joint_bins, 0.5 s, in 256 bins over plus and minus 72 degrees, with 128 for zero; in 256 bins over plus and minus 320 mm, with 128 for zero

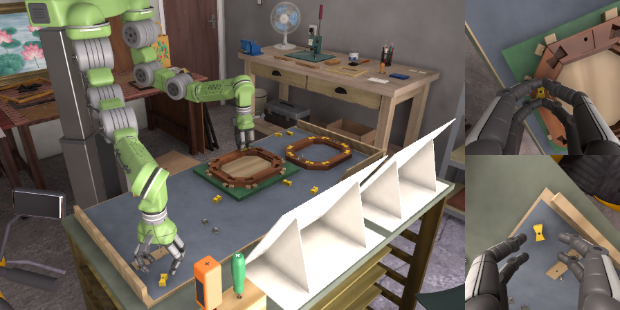R joints 52 40 32 19 144 111 -91, 434 -663 932, 0 0 -100, -100 -4 0, 49, tips 18 -33 146, 18 33 147, -18 33 146, -18 -32 146. L joints -20 7 59 39 133 129 -88, 544 25 944, 2 -1 -100, 47 -88 1, 0, tips 18 5 146, 18 -6 146, -18 -6 145, -18 5 145. Torso joints 773. Base. Camera 759 -1353 1633, -17 87 -46, 98 18 -2

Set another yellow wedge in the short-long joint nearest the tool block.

128 126 129 128 129 127 123 87 128 130 128 128 125 128 128 125 128 128 131 128 128 127 135 127 124 135 124 0 128 130 128 128 126 128 128 126 128 128 130 128 128 128 128 128
